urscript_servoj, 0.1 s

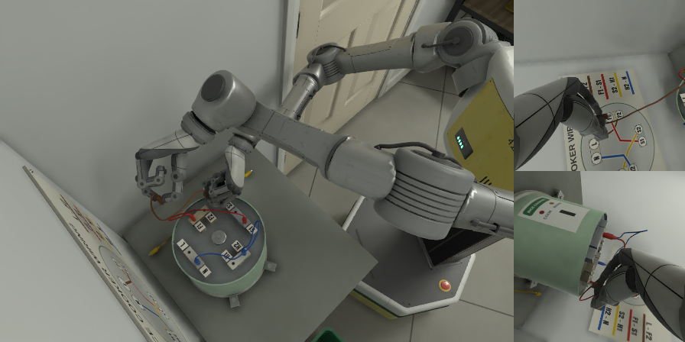R joints 38 40 -39 105 53 -31 -70, 756 -99 935, 90 19 -38, -19 98 4, 0, tips 18 42 121, 19 62 122, 7 48 68, -11 47 60. L joints 119 16 -114 66 70 -72 40, 822 -7 1172, 31 75 -59, -93 38 0, 0, tips 18 -39 123, 19 -62 124, 7 -48 72, -11 -45 64. Torso joints 680. Base. Camera 682 291 1820, -7 -44 -90, -98 21 -2
servoj([0.6638, 0.7013, -0.6755, 1.8400, 0.9238, -0.5437, -1.2288]) # right
rq_move(255) # right
set_thumb([0.018, 0.042, 0.121]) # right
set_index([0.019, 0.062, 0.122]) # right
set_middle([0.007, 0.048, 0.068]) # right
set_ring([-0.011, 0.047, 0.060]) # right
servoj([2.0840, 0.2819, -1.9921, 1.1584, 1.2202, -1.2552, 0.6971]) # left
rq_move(255) # left
set_thumb([0.018, -0.039, 0.123]) # left
set_index([0.019, -0.062, 0.124]) # left
set_middle([0.007, -0.048, 0.072]) # left
set_ring([-0.011, -0.045, 0.064]) # left
set_torso([0.680])
set_base([0.000, 0.000, 0.0000])

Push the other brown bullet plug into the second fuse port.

servoj([0.6653, 0.6990, -0.6756, 1.8391, 0.9218, -0.5450, -1.2274]) # right
set_thumb([0.021, 0.076, 0.100]) # right
set_index([0.027, 0.029, 0.098]) # right
set_ring([-0.011, 0.046, 0.061]) # right
servoj([2.0870, 0.2838, -1.9907, 1.1706, 1.2188, -1.2603, 0.7051]) # left
rq_move(254) # left
set_thumb([0.017, -0.042, 0.120]) # left
set_index([0.020, -0.058, 0.122]) # left
set_middle([0.007, -0.048, 0.071]) # left
set_ring([-0.011, -0.045, 0.063]) # left
set_base([0.000, 0.000, 0.0001])
